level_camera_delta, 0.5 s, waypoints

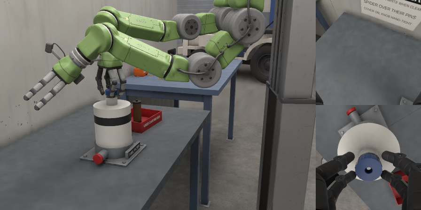R -173 281 1131, 0 100 0, -65 0 76, 43, tips 18 -29 146, 18 29 146, -18 29 146, -18 -30 146. L -350 234 910, -76 65 -6, -8 0 100, 126, tips 19 98 129, 18 -98 131, -18 -98 131, -18 98 131. Base. Camera 524, 0 28 96, 100 1 0

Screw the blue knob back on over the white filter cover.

R500500500500505500470t500516498i500479496m500480496r500521496 L500500500i500499499m500500500r500501499 B499500500
